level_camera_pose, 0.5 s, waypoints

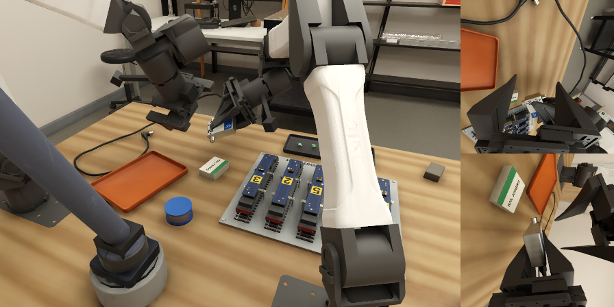R -33 317 597, -88 47 -9, -43 -85 -32, 19. L -126 289 617, 25 86 44, 45 -51 73, 75. Camera 393, 0 54 84, 100 1 0
R492579399412547491457415468019 L468572404525586544545449573075

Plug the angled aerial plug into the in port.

R492579399413548491457415469010 L460574406516587548496452588071
